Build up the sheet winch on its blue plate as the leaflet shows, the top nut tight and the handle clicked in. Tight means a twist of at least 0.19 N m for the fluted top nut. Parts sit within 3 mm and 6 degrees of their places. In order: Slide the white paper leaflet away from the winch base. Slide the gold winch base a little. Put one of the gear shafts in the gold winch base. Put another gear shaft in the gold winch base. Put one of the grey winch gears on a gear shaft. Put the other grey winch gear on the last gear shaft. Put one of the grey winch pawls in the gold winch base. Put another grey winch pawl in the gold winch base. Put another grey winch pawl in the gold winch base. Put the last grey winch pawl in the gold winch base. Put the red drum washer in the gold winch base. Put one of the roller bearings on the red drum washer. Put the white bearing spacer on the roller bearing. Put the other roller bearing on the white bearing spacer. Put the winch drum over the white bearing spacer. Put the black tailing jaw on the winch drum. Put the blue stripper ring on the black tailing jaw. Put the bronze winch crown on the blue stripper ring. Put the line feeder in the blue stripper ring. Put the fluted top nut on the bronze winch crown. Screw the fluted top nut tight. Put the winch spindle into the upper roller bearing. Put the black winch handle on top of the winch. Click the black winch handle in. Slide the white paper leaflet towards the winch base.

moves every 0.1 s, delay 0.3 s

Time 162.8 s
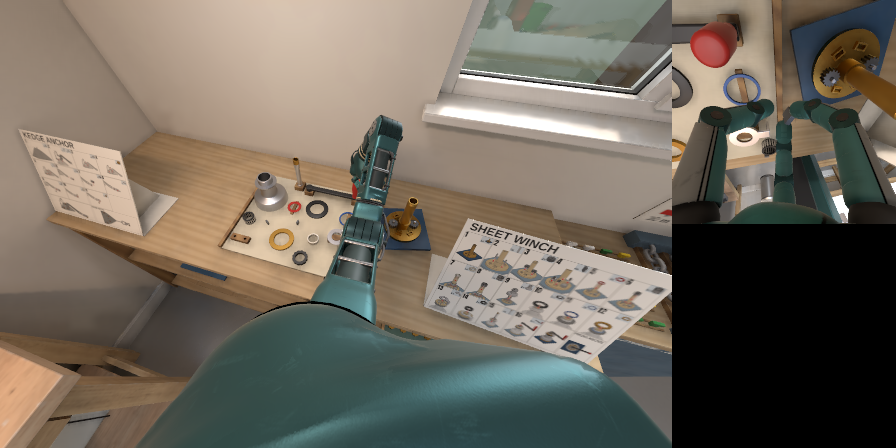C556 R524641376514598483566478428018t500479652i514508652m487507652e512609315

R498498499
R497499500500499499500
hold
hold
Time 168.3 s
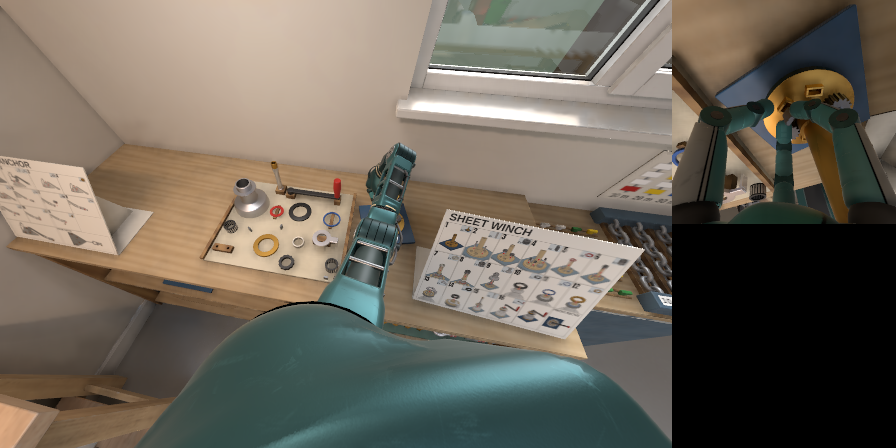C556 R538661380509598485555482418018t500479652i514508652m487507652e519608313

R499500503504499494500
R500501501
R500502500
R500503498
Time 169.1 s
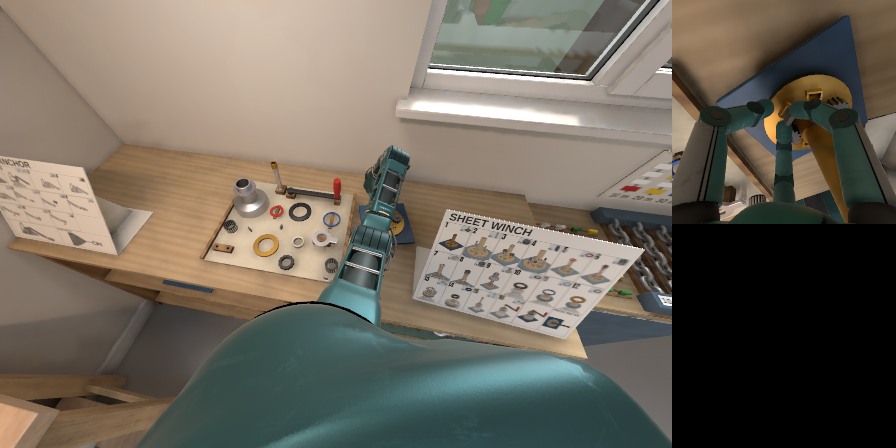C556 R538662381516598490554483418018t500479652i514508652m487507652e516612311

R500501499500500499500
R499503498
R499503498
R499502498
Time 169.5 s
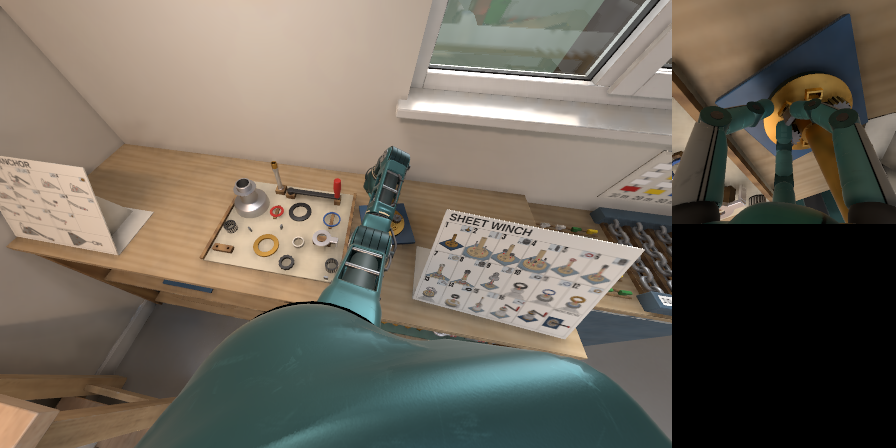C556 R538662381517598490554482418018t500479652i514508652m487507652e516612310

hold
hold
R500500500
R499500500
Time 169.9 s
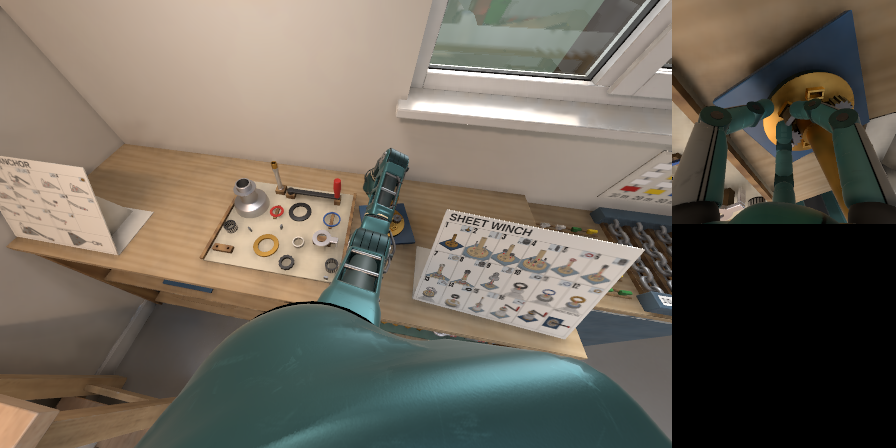C556 R537663380517598490554482418018t500479652i514508652m487507652e516614310

hold
R500500499
hold
hold
R501500500
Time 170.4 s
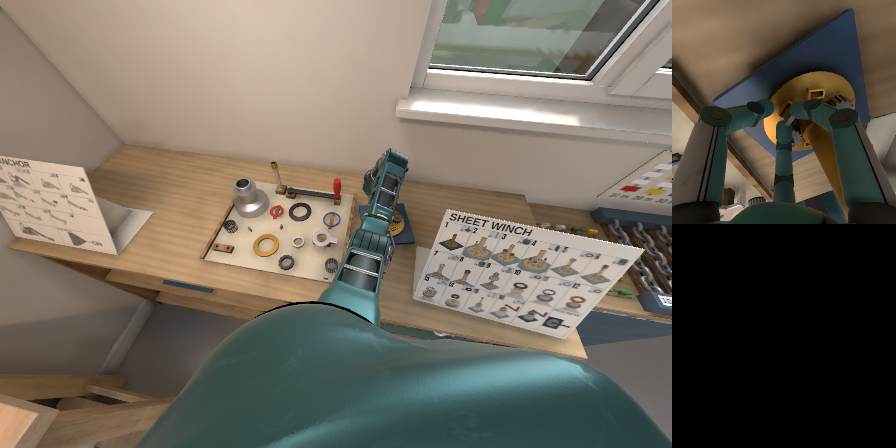C556 R537663380517598490554482418018t500479652i514508652m487507652e515614310

hold
R501500501
R501500501
R501500501
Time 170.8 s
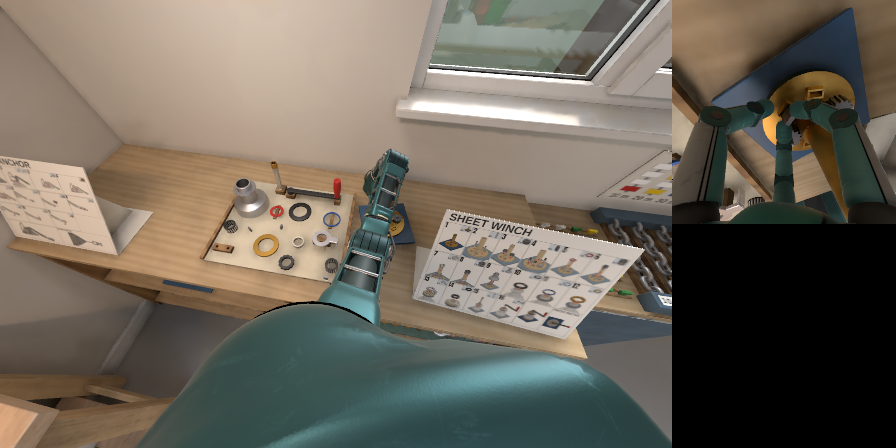C556 R538664380517598490554482418018t500479652i514508652m487507652e516614310

R500500501
hold
R499500501
hold
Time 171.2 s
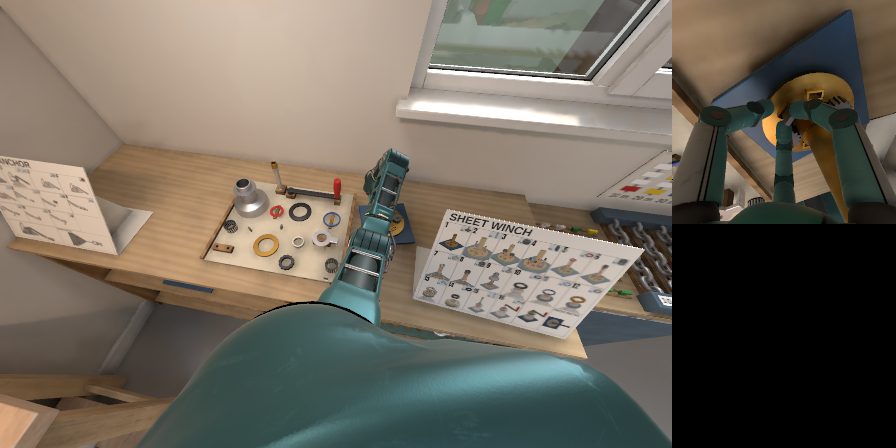C556 R538664380517598490554482418018t500479652i514508652m487507652e516613310

R499500500
R499500499
hold
R499500499
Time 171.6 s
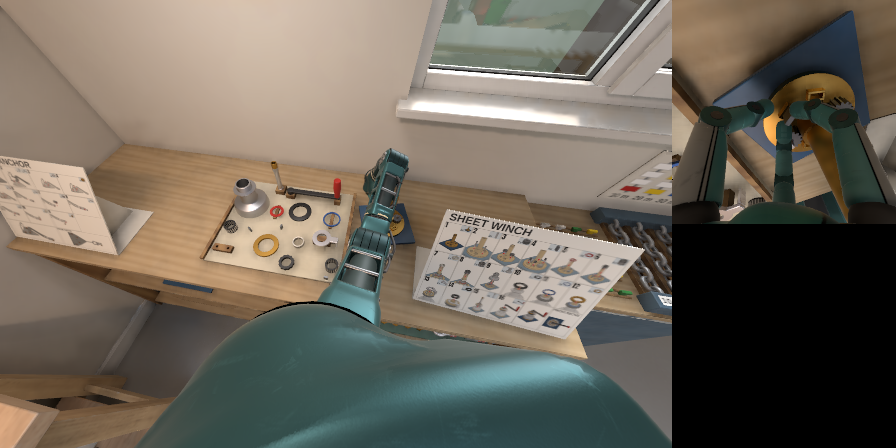C556 R537664380517598490554482418018t500479652i514508652m487507652e516613310

hold
R500501499
R501501499
hold
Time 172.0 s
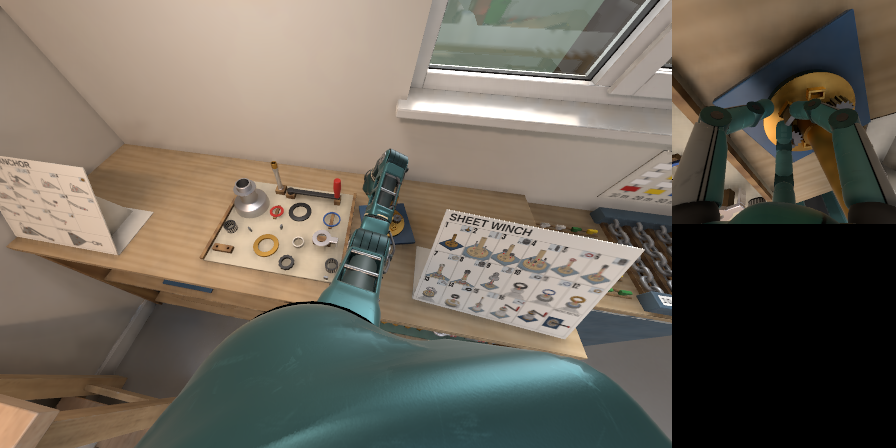C556 R537664380517598490554482418018t500479652i514508652m487507652e515614310

R500501500
R500501501
R500501501
hold
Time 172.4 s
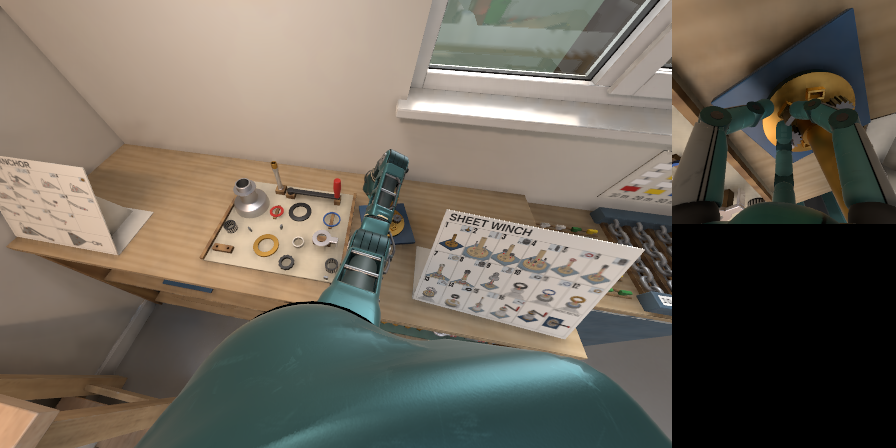C556 R537664380517598490554482418018t500479652i514508652m487507652e515614310

hold
Ri496498498m504498498
Ri499499499m501499499
Ri501500500m499500500
Rt500498500i501501500m499501500
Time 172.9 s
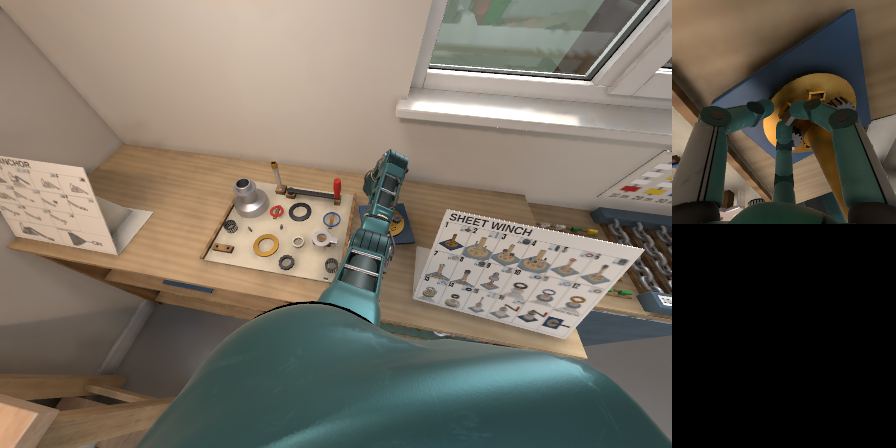C556 R537664380517598490554482418018t500479652i514508652m487507652e516614310

Rt500497500i502501500m498501500
R500500500t500497500i502501500m498501500
Rt500498500i502501500m498501500
Ri504502500m495503500
Rt500501500
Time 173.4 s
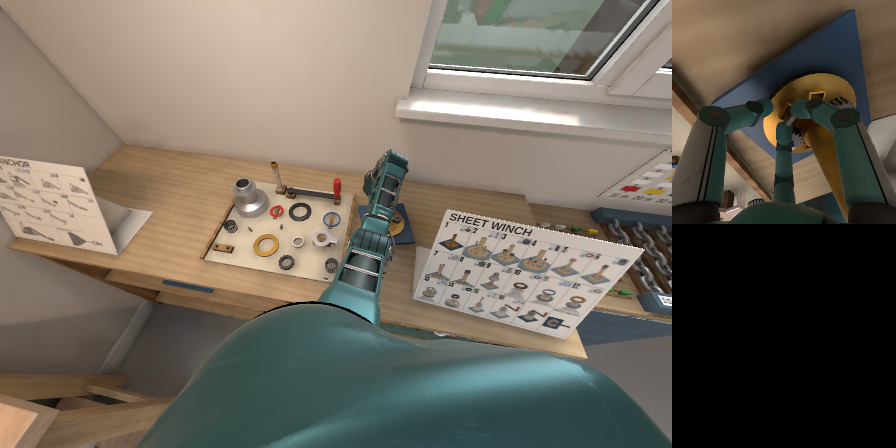C556 R537664380517598490554482418023t500476652i516509652m485509652e516614310

Rt500501500m495503500
Rm496502501
hold
R500499500
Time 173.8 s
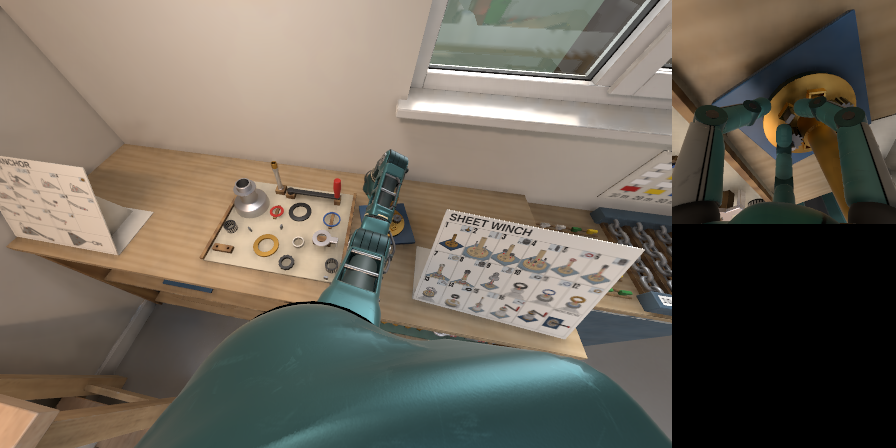C556 R537664380517598490554482418029t500476652i520511652m482511651e516614310

R499493500m497502501
R498485502
R496479507
R493477512m500500501
R492481512i501500500m501500500
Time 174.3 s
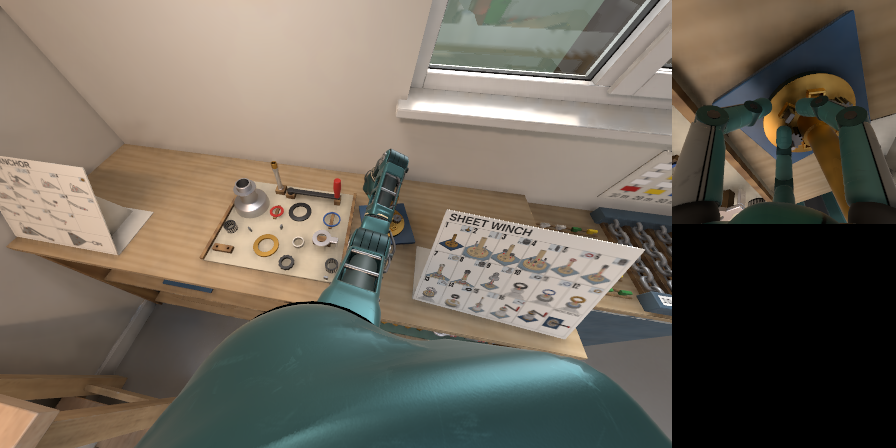C556 R537663380517598490554482418031t500476652i520512652m479512652e515613310

R493485510
R497492505
R499497502
hold
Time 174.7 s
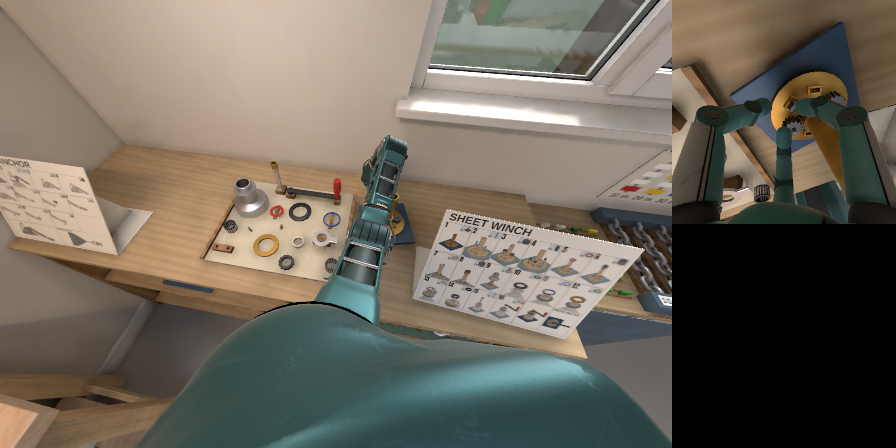C556 R535654384517598490554482418031t500476652i520512652m479512653e515607315

hold
R499497501501497498500t500502500i499499500m502499500
R498493502502494496500t500504500i497498500m504498500
R497491502503490494500
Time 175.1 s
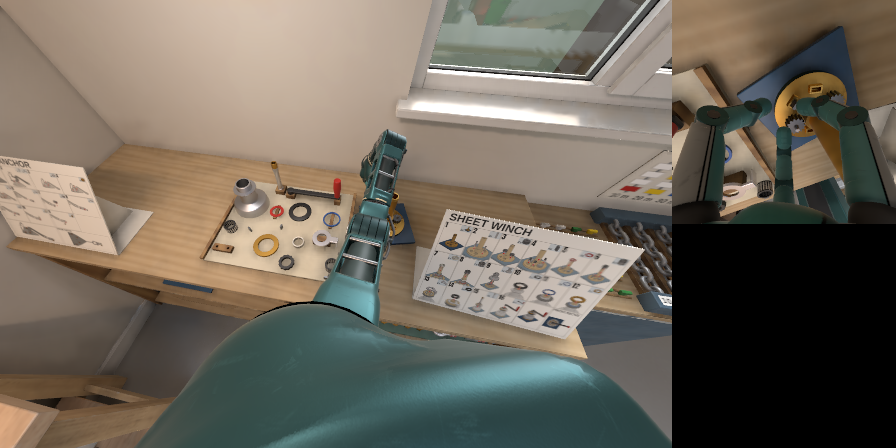C556 R534653385517598490554482418031t500476652i521512652m479512652e515606315

R496491502504487492500t500502499i497498499m503498499
R495490502504485490500t500501500i499500500m501499500
R494489503504484489500t500502499i498499499m503498499
R493488503505484489500t500505498i494497497m506496497
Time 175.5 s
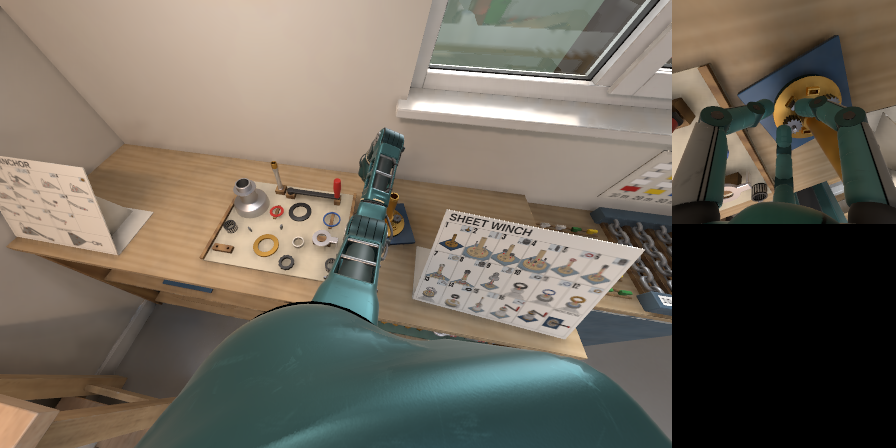C556 R534650386524597495561481423025t500480652i518511652m482510652e512609314

R493488502505484489500t500500501i500500501m500500501
R492488501504484489500t500500501i499500500m501500500
R491488502504484489500t500497502i503501502m497502502
R491488501504484489500
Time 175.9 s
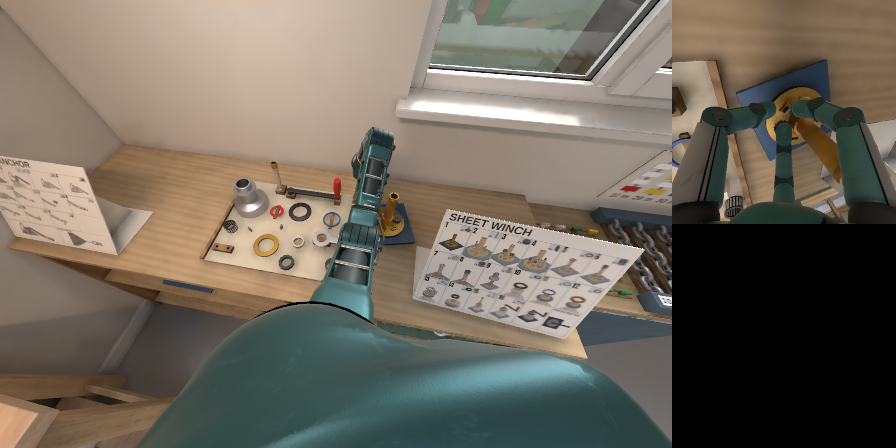C556 R532645388538592509574476437016t500483651i515508650m486508650e508614312

R490488501504484489500t500499500
R489489501504484489500
R489489501504484489500
R488489500503484489500
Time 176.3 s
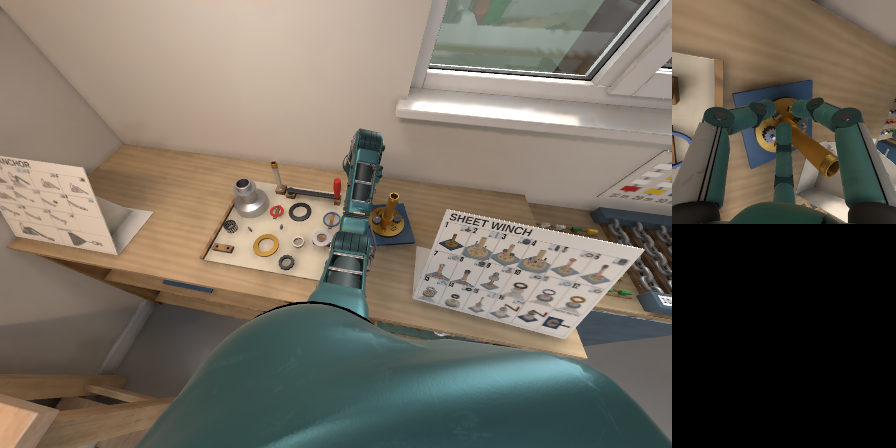C556 R528640389548584525582466454022t500481653i517510652m484509652e504618309

R488489500503484488500
R487490500503484488500
R487491499503484488500
R485491499502484489500
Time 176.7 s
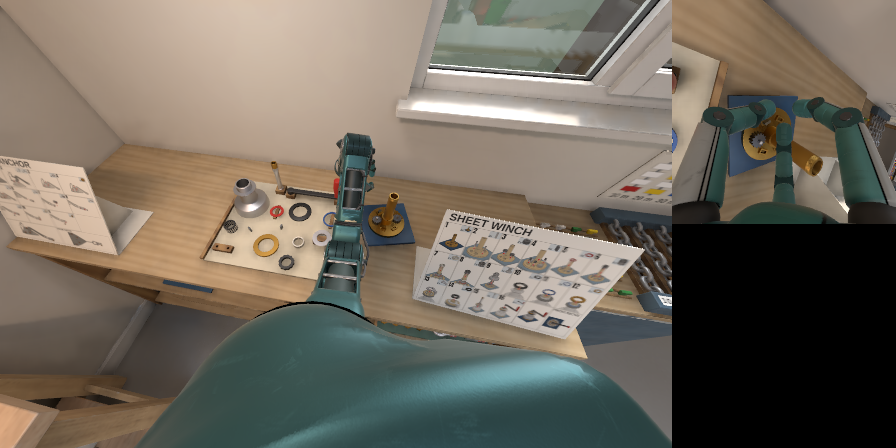C556 R524635390553574541585455471022t500481652i517510652m484509653e500622306

R485492500502484489500
R485493500502484488500
R484494499502484488500
R483494500501484488500
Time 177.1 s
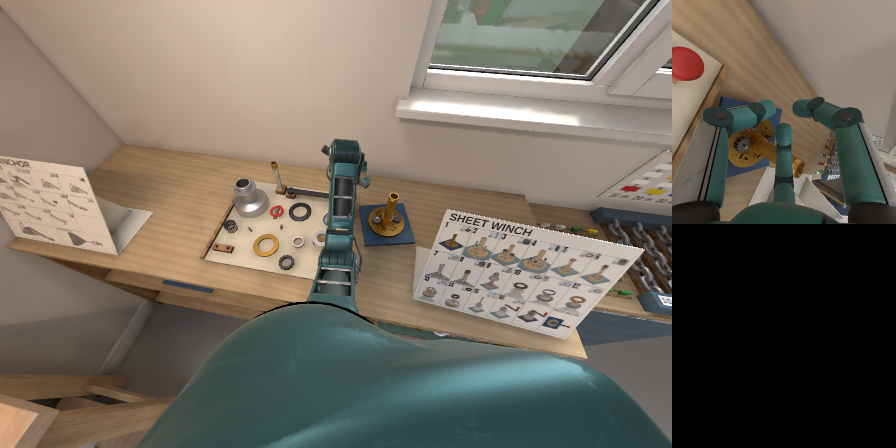C556 R518631390554563556581442488022t500481652i517510652m484509653e497625303

R482495500501484488500
R483496499501484489500
R482498499501483489500
R482499499500483488500
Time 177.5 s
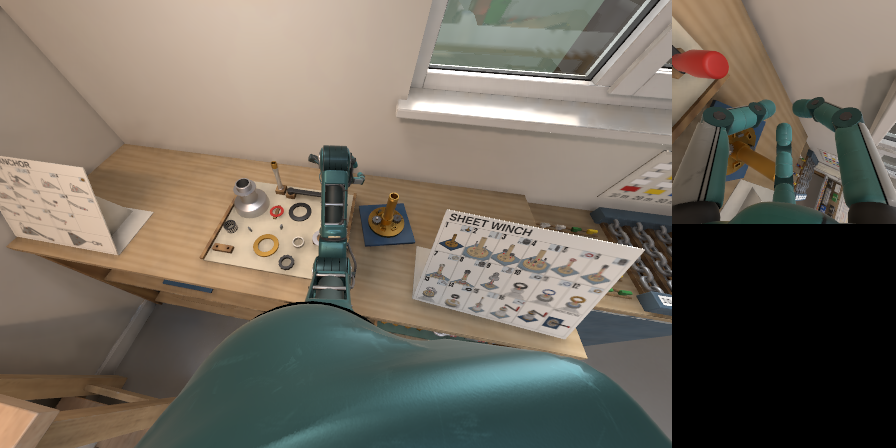C556 R511628390549553570570429505022t500481652i517510652m484509653e494628300

R481499499500484488500
R480500499500484489500
R479501499500484489500
R479502498499483489500
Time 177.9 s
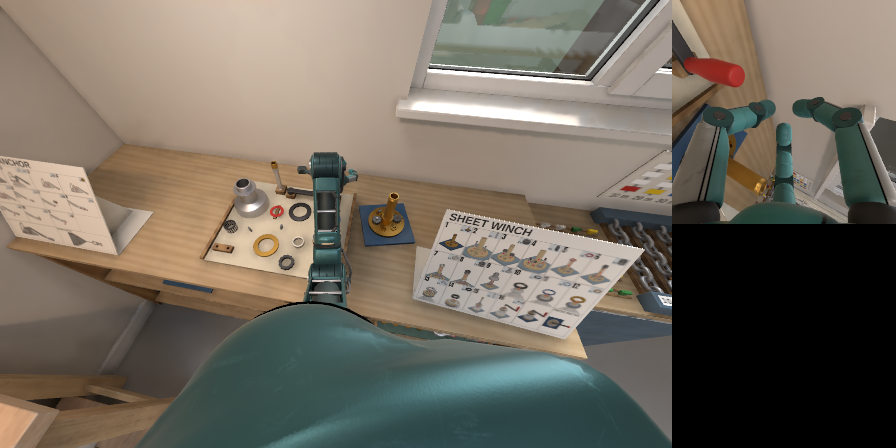C556 R503627390539545581554418519022t500481652i517510652m484510653e491630297

R479503498499483488500
R480504498499483489500
R479504498499484489500
R479505497499484489500
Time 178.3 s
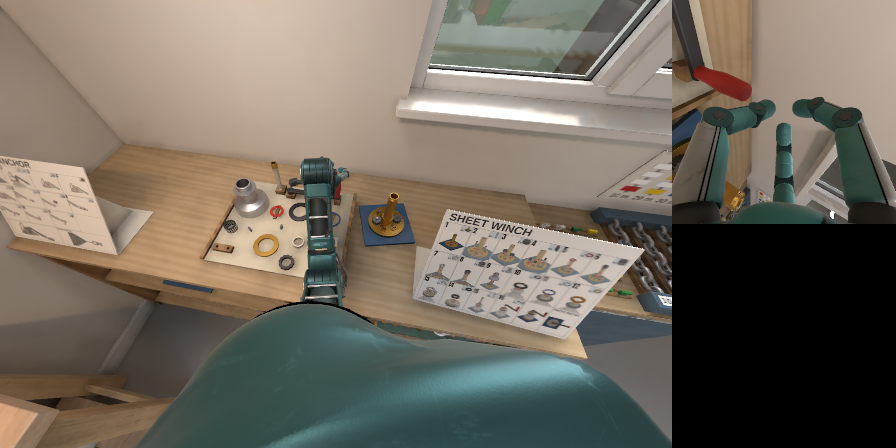C556 R494627390525540588535411531022t500481652i517510652m484510653e489632295

R478506496499483489500
R478507496498483489500
R480507496498484490500
R487505497499490493500
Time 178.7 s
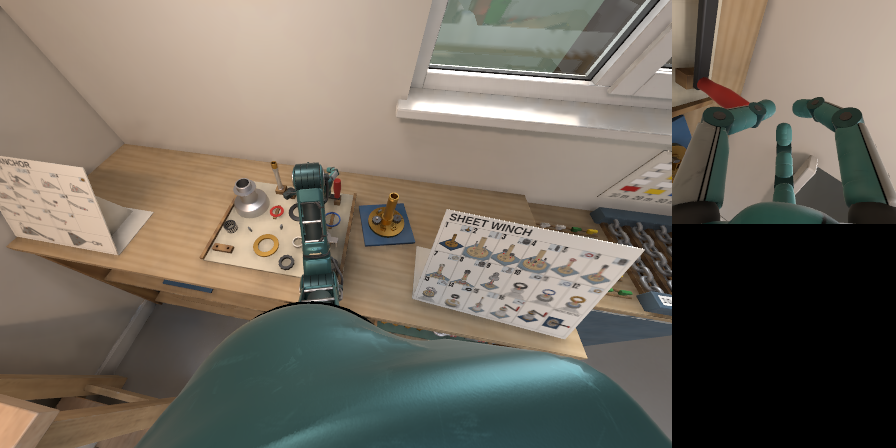C556 R485629389510539592512408537022t500481652i517510652m484510653e487633292

hold
hold
hold
R492503498499494496500
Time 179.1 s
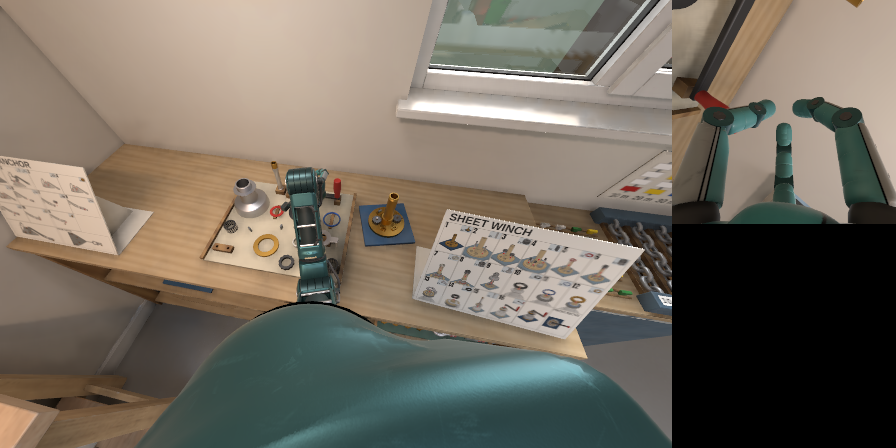C556 R478631388498540592494408540022t500481652i517510652m484510653e486634291

R483507496498487492500
R478510495497483489500
R478511494497483489500
R479511493497483489500
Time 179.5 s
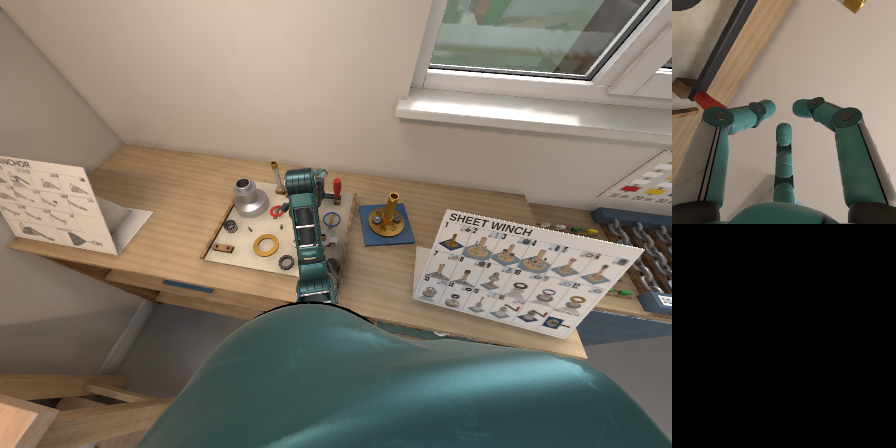C556 R476632387494541591488409540022t500481652i517510652m484510653e485634291

R480511493498483490500
R480511493497483490500
R480512493497483490500
R480512493497483490500
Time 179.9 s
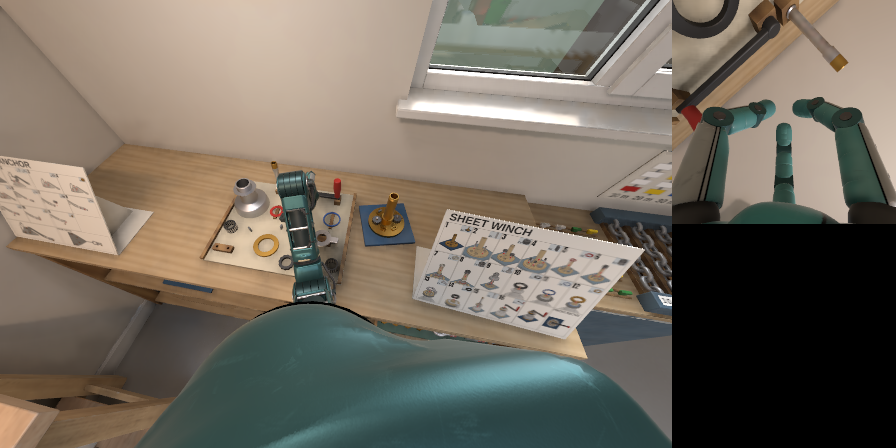C556 R467637385480546586465414538022t500481652i517510652m484510653e483635290

R480513492497483490500
R481512492497483489500
R482512493496483489500
R482512493496483490500
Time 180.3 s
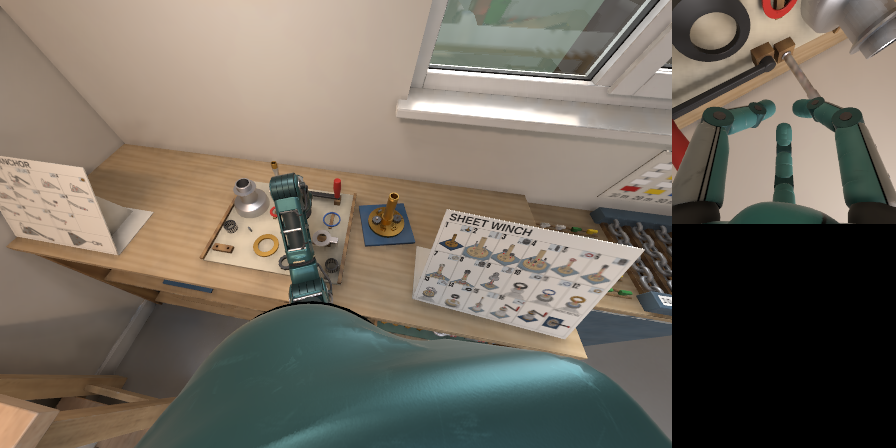C556 R458642381466554577445422530022t500481652i517510652m484510653e481635289

R483512492496483491500
R483512492496483490500
R483511493496483490500
R483511493496483490500
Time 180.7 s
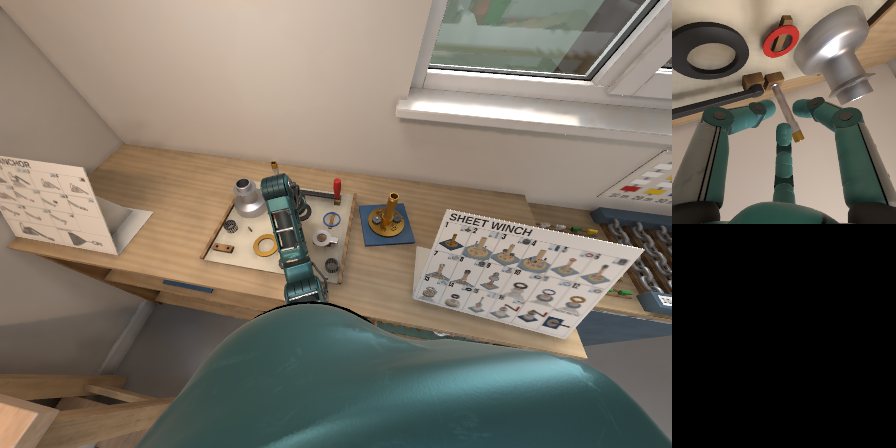C556 R450648378458563565428433518022t500481652i517510652m484510653e478634290

R484511493496483490500
R484510494496483490500
R484509494496483491500
R485508494496483491500
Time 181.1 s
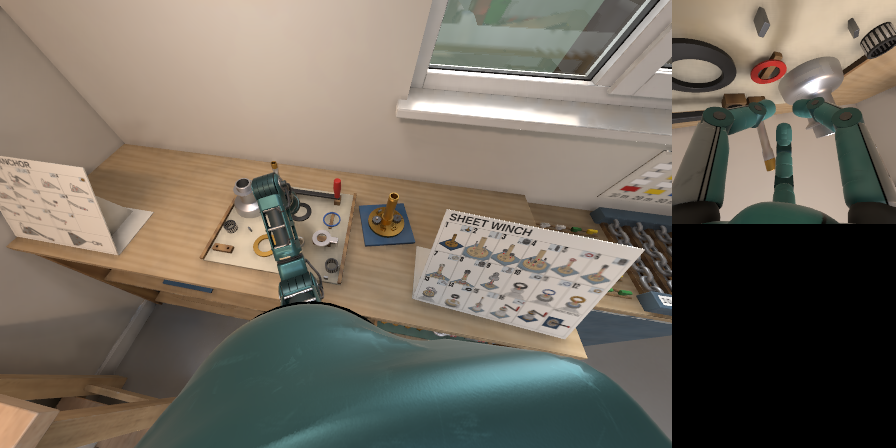C556 R443653374453573550416445502022t500481652i517510652m484510653e475632292

R485507494496483491500
R485507494496483490500
R486507495495483490500
R486505495495483490500
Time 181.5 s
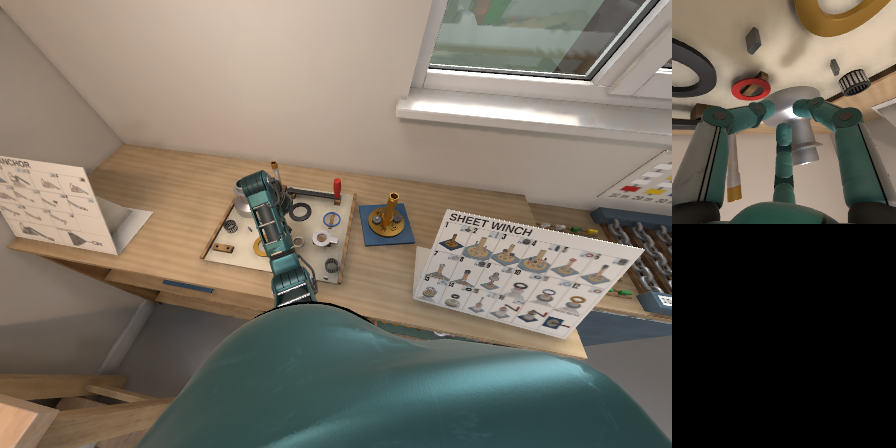C556 R436657371453582534412456484022t500481652i517510652m484510653e471629295

R487504496496483491500
R487503495496483491500
R487502495495483491500
R487500496495483491500
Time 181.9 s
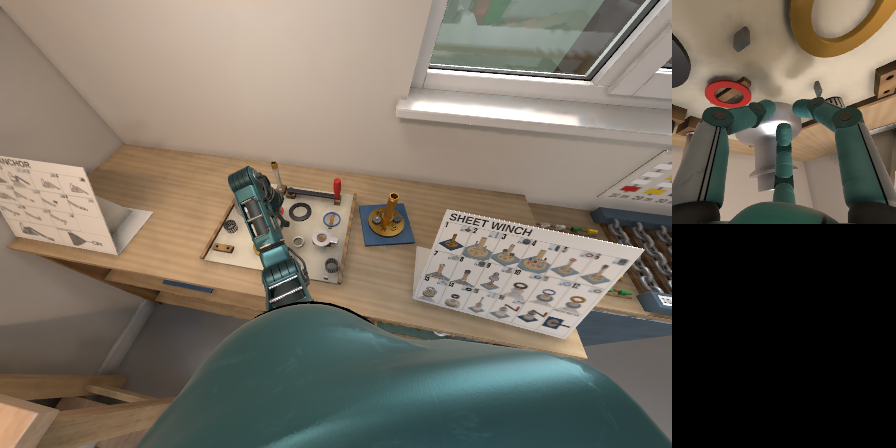C556 R431659369460590517412467464022t500481652i517510652m484510653e466624298

R488499496495483490500
R489498496495483490500
R489498496496483491500
R491499496496485492500
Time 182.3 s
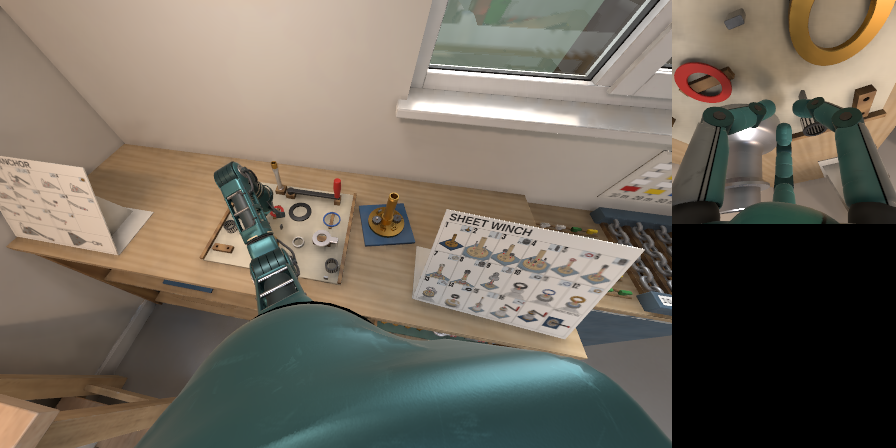C556 R426660367469595501420475446022t500481652i517510652m484510653e460618302

R492500496497487493500
R495503497498491495500
R497506498498494497500
R499505499
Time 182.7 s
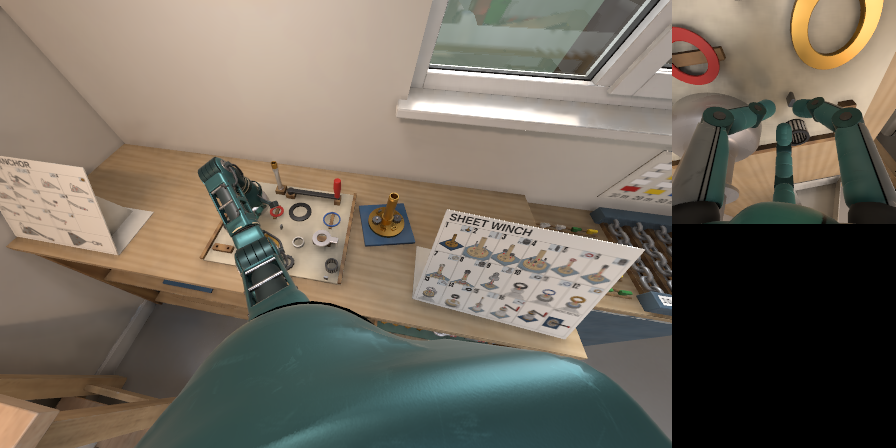C556 R422660365483598489432480430022t500481652i517510652m484510653e454611304

hold
hold
hold
R500507499
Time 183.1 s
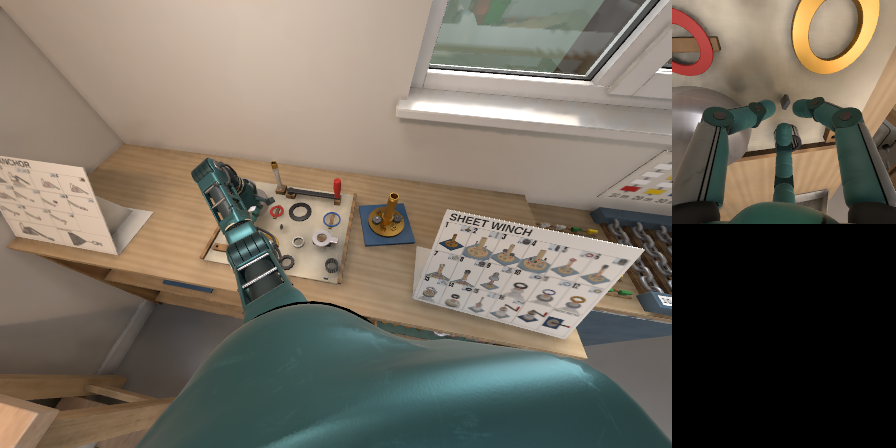C556 R421662364488598486436481425022t500481652i517510652m484510653e453610304

R501514499501500499500
R501518499
R500515500
R500509500
hold
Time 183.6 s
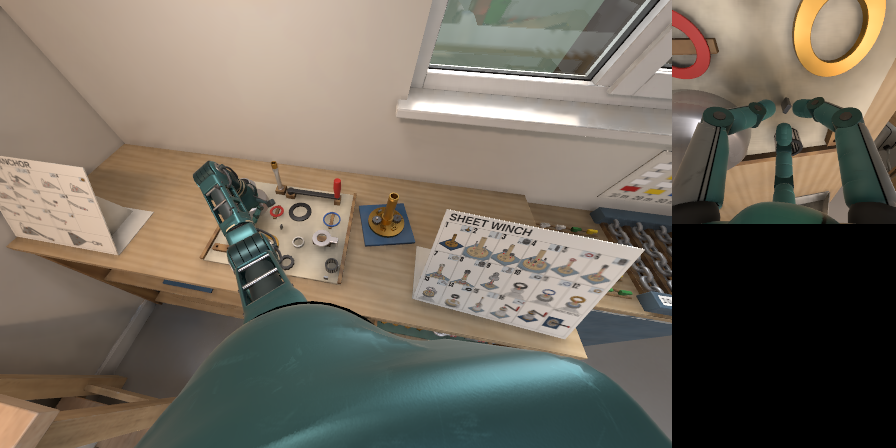C556 R421665364489598486436482425022t500481652i517510652m484510653e453611303

hold
R500500500
Rt500502500i498499500m503498500
Rt500501499i498499499m502499499
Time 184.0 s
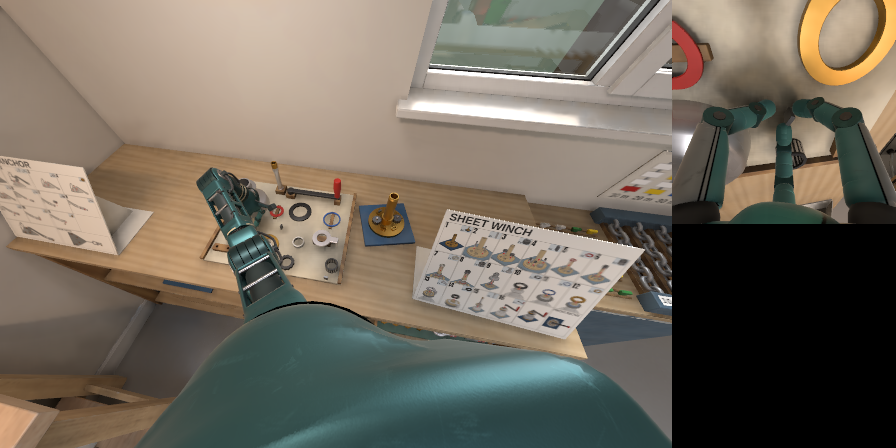C556 R421669364489598487436482425022t500481652i517510652m484509653e453611303

Rt500505498i494496497m507496497
Rt500508497i490494495m510494495
Ri490494495m510494495
Ri491495496
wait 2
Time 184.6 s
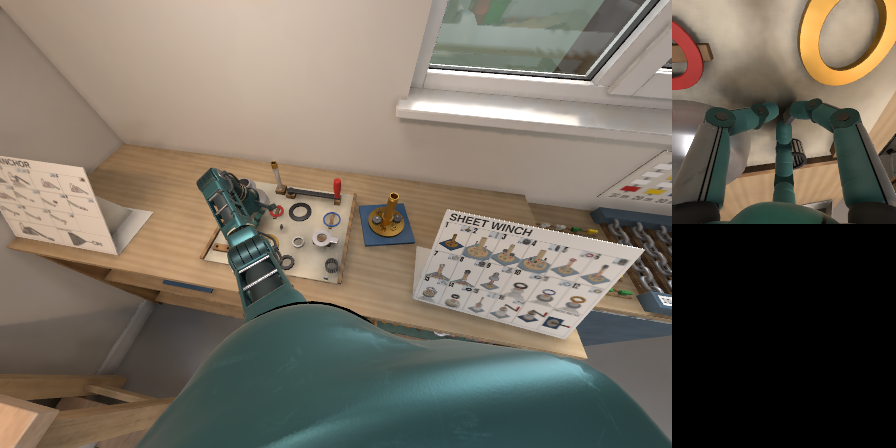C556 R421669364489598487436482425012t500487650i514508651m488507651e453611303

hold
hold
hold
hold
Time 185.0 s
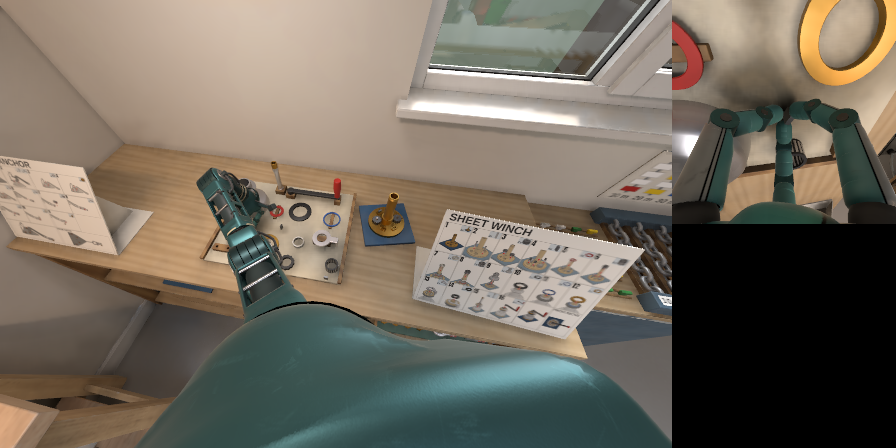C556 R421669364489598487436482425010t500490649i513508651m488507651e453611303

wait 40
Rt500492503i495497498m505497498
hold
Rt500493502m505497497
Rt500495501i494497497
hold
hold
hold
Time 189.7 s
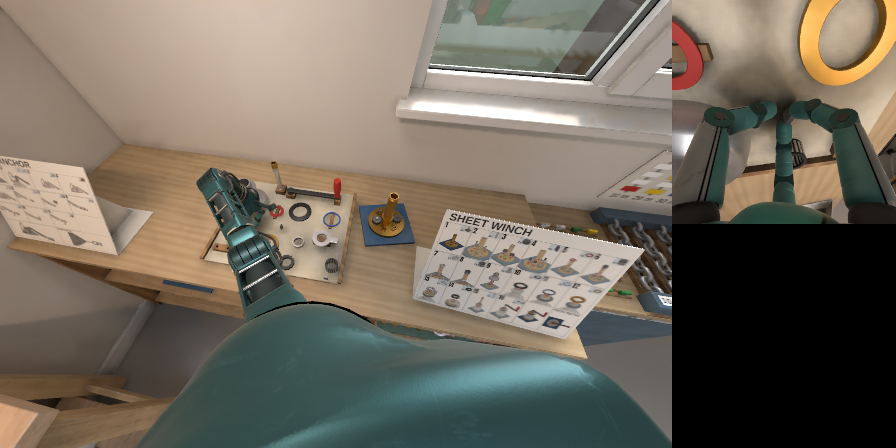C556 R421669364489598487436482425017t500481652i514508652m487507651e453611303

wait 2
R501490501500499500500
R502479504499497500500
R507468510498493501500
R512463515498489501500
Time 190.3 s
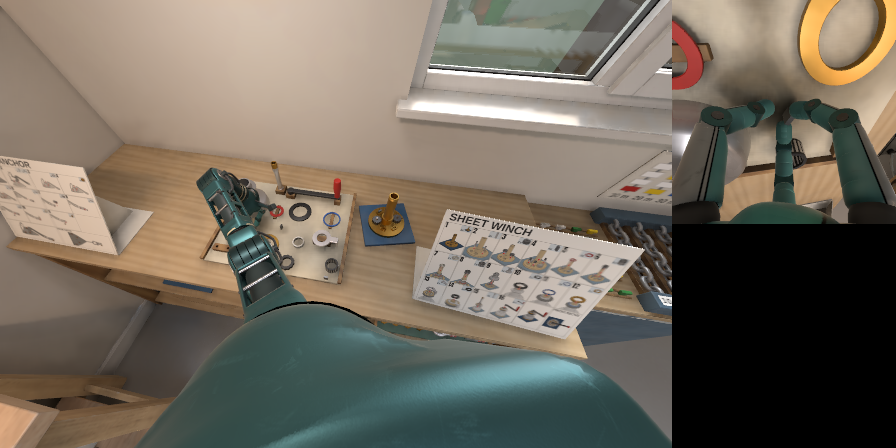C556 R421668364489598487436482425018t500479652i514508651m487507651e453611303

R518458519498486500500
R521455521498484500500
R523453522498483500500
R524454520499484501500
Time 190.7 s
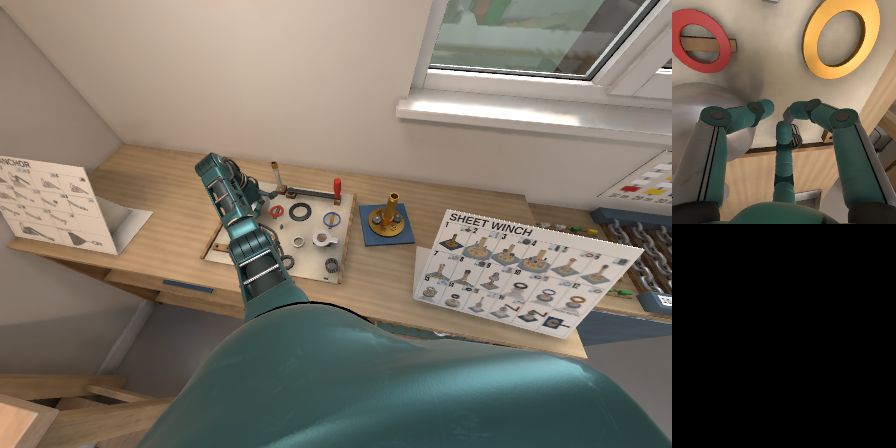C556 R425655368490598483445480419018t500479652i514508651m487507651e455606309

R524457517499485501500
R522460515499487501500
R517468511500490501500
R512478507500493501500
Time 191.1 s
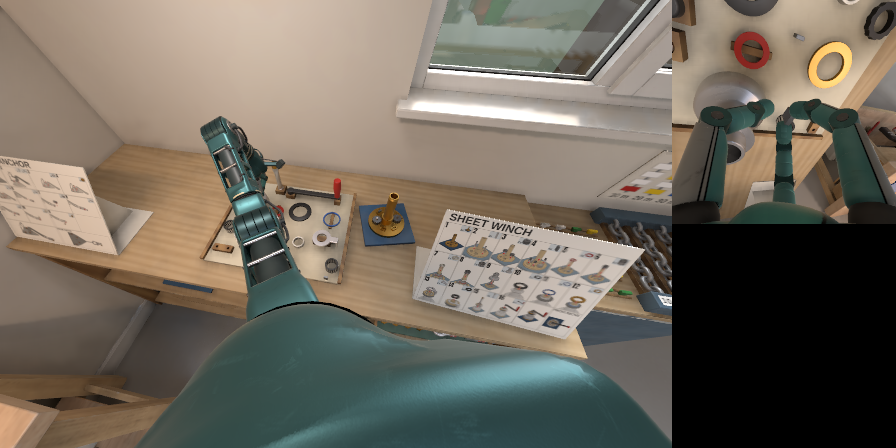C556 R434636376493598479465478409018t500479652i514508651m487507651e460596316

R506489503
R502496501500499500500
hold
hold
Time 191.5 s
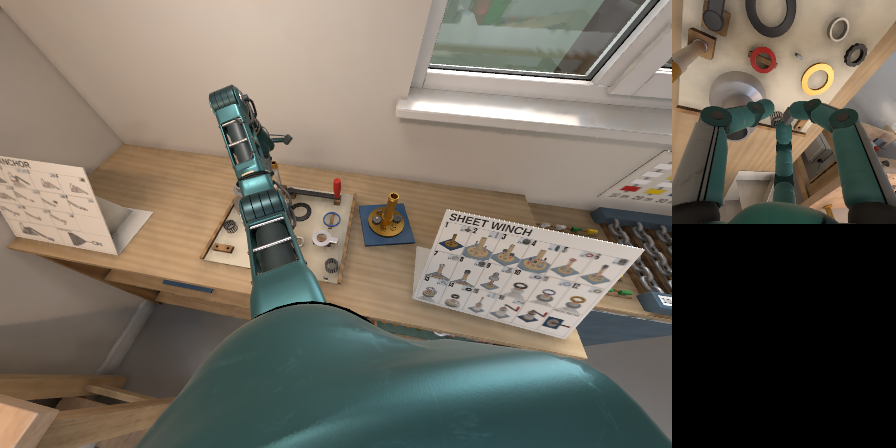C556 R441624380495597478478477405018t500479652i514508651m487507651e462590320

B500500501
B497500507
B491500518
R499499498 B484500533
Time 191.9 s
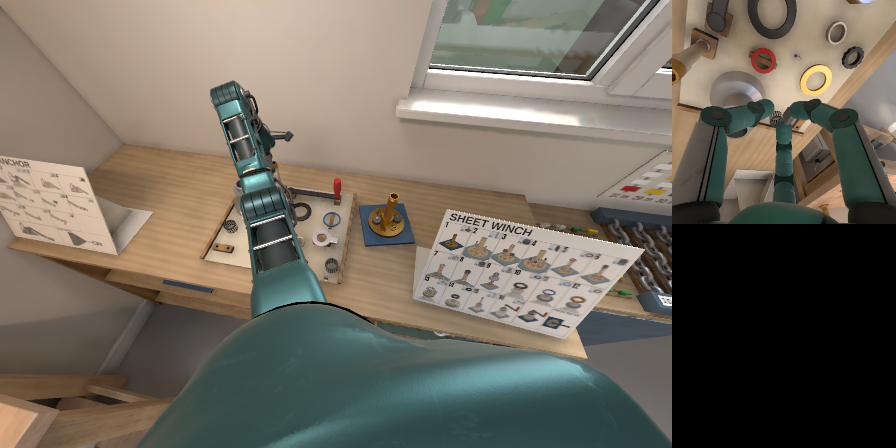C556 R441624380495597478479478405018t500479652i514508651m487507651e463590320

R498498497 B478499546
B473499558
B469498567
R500499499 B466498574
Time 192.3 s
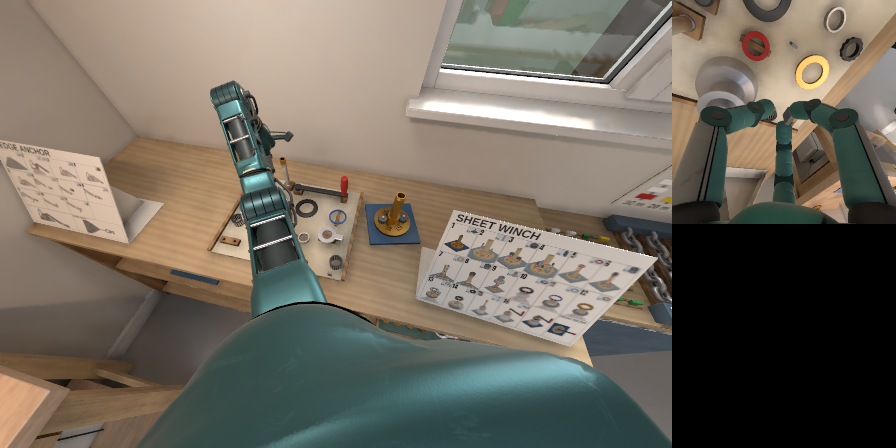C556 R441624380495597478478477405018t500479652i514508651m487507651e463590319

R499499499500499500500 B463497579
B462497579
B463497578
B464497574
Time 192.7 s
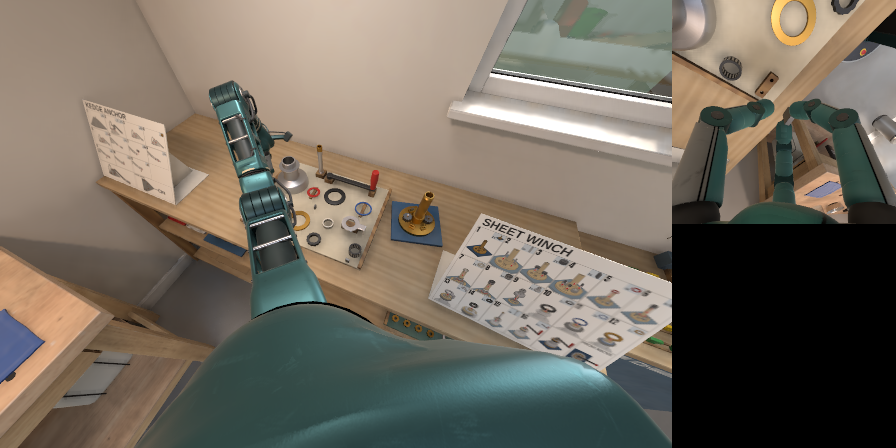C556 R441624380495597478479477405018t500479652i514508651m487507651e462590320

B467498569
B471498561
R502501501 B476498551
B481499540
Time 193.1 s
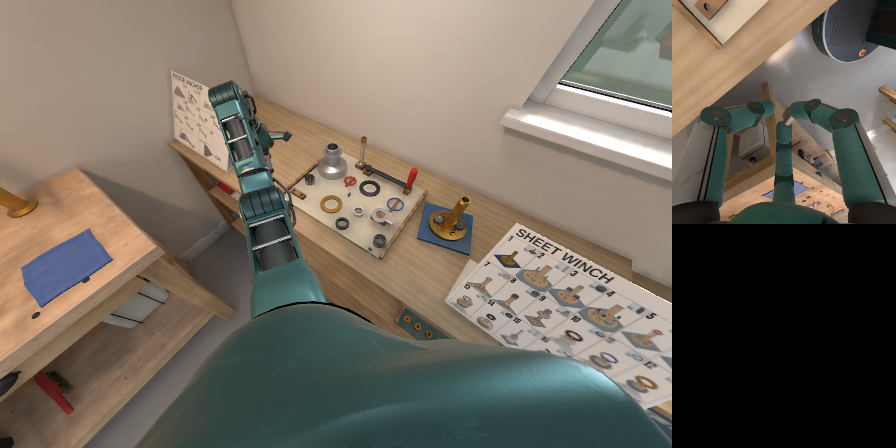C556 R440624380496597478479478405018t500479652i514508651m487507651e462590320

B487499525
R502500502 B494499512
B498500500
B500500490
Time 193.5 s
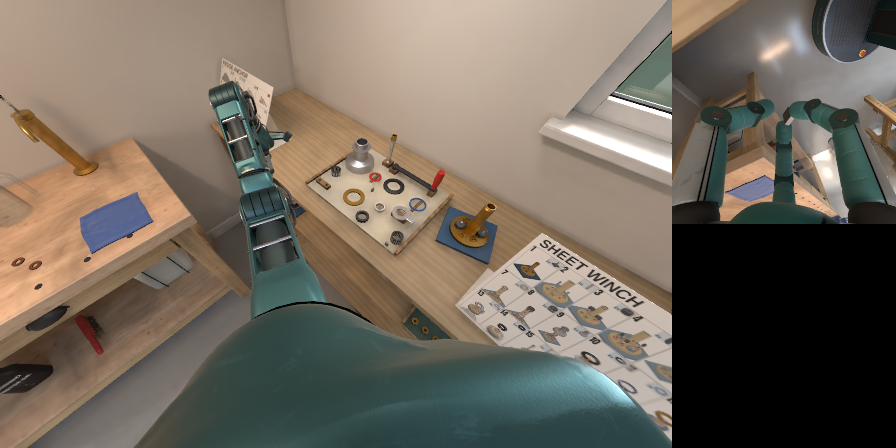C556 R441624380496597478479478405018t500479652i514508651m487507651e462590321

B500500481
R501500500500501500500 B501500472
R502499500 B500500462
B500500454
